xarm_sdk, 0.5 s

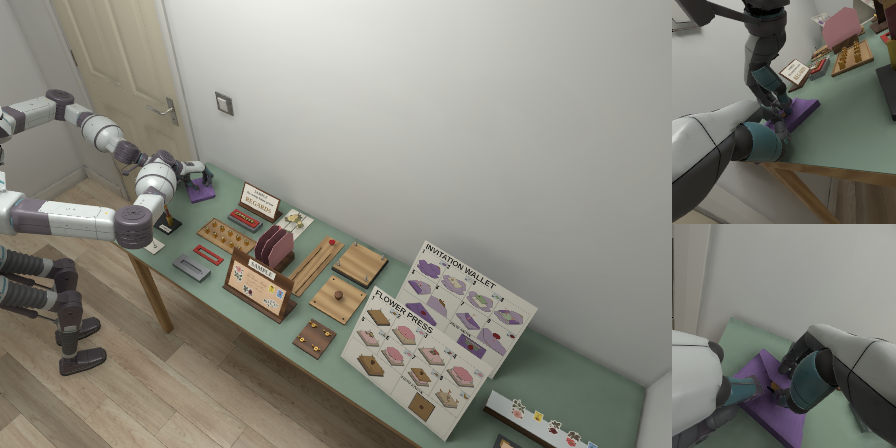R 796 18 39, 12 2 -99, 98 17 12, 27, tips 21 35 153, 30 82 155, 6 82 155. L 697 99 4, 28 -14 -95, -86 40 -31, 0, tips 45 -96 117, 40 -135 150, 8 -50 80. Base. Camera 576 -1624 1466, 34 59 -73, 89 -46 4
right.set_servo_cartesian([796.5, 18.5, 39.4, 173.3, 0.1, 99.7])
right.set_gripper_position(192)
right.move_thumb(20.8, 34.7, 153.2)
right.move_index(29.8, 82.0, 154.9)
right.move_middle(6.0, 81.8, 154.6)
left.set_servo_cartesian([697.0, 99.1, 3.6, -161.8, -0.5, -115.3])
left.set_gripper_position(0)
left.move_thumb(44.5, -95.9, 117.1)
left.move_index(40.1, -135.4, 149.6)
left.move_middle(7.6, -49.6, 80.3)
base.move(0.0, 0.0, 0.0)

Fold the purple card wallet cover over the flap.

right.set_servo_cartesian([794.6, 18.3, 38.3, 173.8, 0.1, 99.2])
right.set_gripper_position(196)
right.move_thumb(21.0, 34.1, 153.3)
right.move_index(29.8, 82.2, 155.0)
left.set_servo_cartesian([697.0, 99.1, 2.2, -162.3, -0.7, -115.3])
left.move_thumb(44.5, -95.8, 117.1)
left.move_index(40.1, -133.5, 150.6)
left.move_middle(7.6, -48.9, 80.8)
